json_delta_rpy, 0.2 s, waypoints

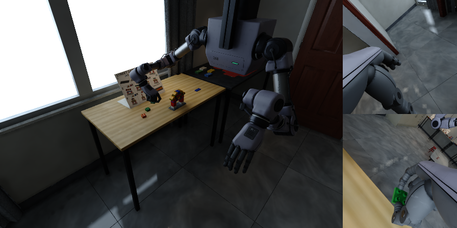R 317 -371 163, 0 0 -100, -35 94 0, 14, tips 14 26 109, 23 66 110, 5 45 63, -12 42 56, -28 40 51. L 461 340 288, 0 0 -100, -100 0 0, 96, tips 15 12 123, 26 -105 124, 5 -106 125, -16 -106 122, -40 -102 103. Base. Camera 947 531 789, -55 -63 -55, -75 67 -1

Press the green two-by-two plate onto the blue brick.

{"right": {"position": {"x": -1.7, "y": -0.1, "z": -0.5}, "grip": 0.00, "thumb": {"thumb_x": 5.2, "thumb_y": 26.6, "thumb_z": -14.3}, "index": {"index_x": -2.0, "index_y": -24.2, "index_z": -16.2}, "middle": {"middle_x": 0.0, "middle_y": -0.4, "middle_z": 0.2}, "ring": {"ring_x": 0.2, "ring_y": -0.7, "ring_z": 0.7}, "little": {"little_x": 0.2, "little_y": 0.1, "little_z": -0.1}}, "left": {"position": {"x": -1.4, "y": -0.2, "z": -0.6}}, "base": {"forward": -16.6, "left": 6.2, "turn_left": -4.7}}
